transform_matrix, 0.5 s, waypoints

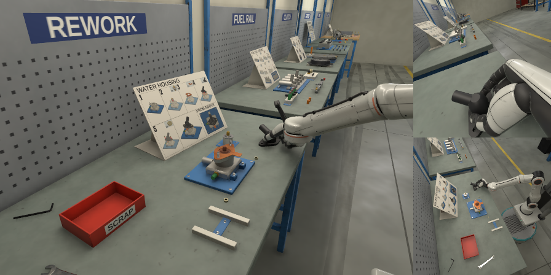R 600 -454 912, 71 -34 -61, -44 -90 -2, 27, tips 21 34 176, 22 101 178, 9 64 89, -14 60 79, -31 59 72. Base. Camera 349 588 1396, 44 -79 -43, -88 -48 0
matrix: 0.545 -0.445 0.711 0.600 -0.284 -0.896 -0.342 -0.454 0.789 -0.015 -0.614 0.912; gripper: 0.027; thumb: 0.021 0.034 0.176; index: 0.022 0.101 0.178; middle: 0.009 0.064 0.089; ring: -0.014 0.060 0.079; little: -0.031 0.059 0.072
base: 0.000 0.000 0.000

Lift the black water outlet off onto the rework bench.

matrix: 0.545 -0.446 0.710 0.600 -0.285 -0.895 -0.344 -0.453 0.789 -0.015 -0.615 0.910; gripper: 0.034; thumb: 0.021 0.027 0.177; index: 0.022 0.106 0.178; middle: 0.009 0.063 0.090; ring: -0.014 0.060 0.080; little: -0.031 0.059 0.073
